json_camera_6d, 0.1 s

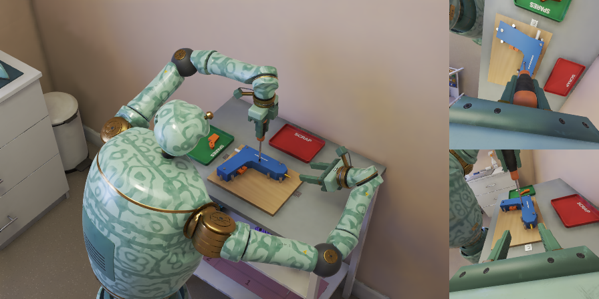R 268 71 1914, -73 -9 67, 59 -56 58, 56. L 121 -60 1936, 0 72 70, 54 -59 60, 29. Base. Camera 1514, 0 -71 -70
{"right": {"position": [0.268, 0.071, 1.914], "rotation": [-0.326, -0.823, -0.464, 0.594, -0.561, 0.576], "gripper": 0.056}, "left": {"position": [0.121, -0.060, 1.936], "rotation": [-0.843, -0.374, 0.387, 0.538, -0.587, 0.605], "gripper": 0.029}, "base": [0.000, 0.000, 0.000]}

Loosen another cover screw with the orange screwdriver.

{"right": {"position": [0.268, 0.071, 1.914], "rotation": [-0.326, -0.823, -0.464, 0.594, -0.561, 0.577], "gripper": 0.056}, "left": {"position": [0.121, -0.057, 1.940], "rotation": [-0.999, -0.029, 0.022, 0.036, -0.700, 0.714], "gripper": 0.000}, "base": [0.000, 0.000, 0.000]}
